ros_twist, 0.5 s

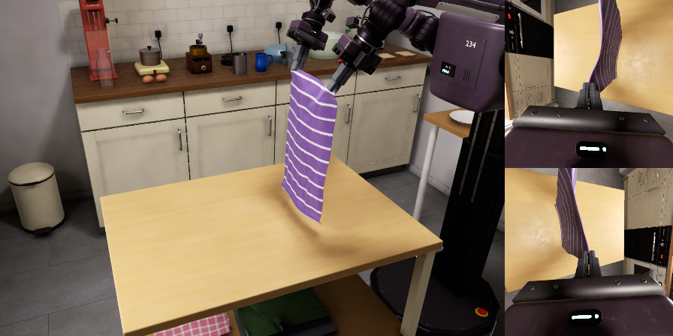R 665 -90 1260, 46 24 -86, 88 0 47, 2. L 665 113 1260, 46 -24 -85, -88 1 -47, 2. Base. Camera 1259 1029 1597, -33 -82 -47, -93 38 0

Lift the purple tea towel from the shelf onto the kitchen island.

right_twist: {linear: {x: -0.001, y: 0.000, z: 0.001}, angular: {x: 0.00, y: 0.00, z: 0.00}}
right_gripper: {position: 0.005}
left_twist: {linear: {x: 0.000, y: 0.000, z: 0.000}, angular: {x: 0.00, y: 0.00, z: 0.00}}
left_gripper: {position: 0.000}
cmd_vel: {linear: {x: 0.000, y: 0.000}, angular: {z: 0.000}}
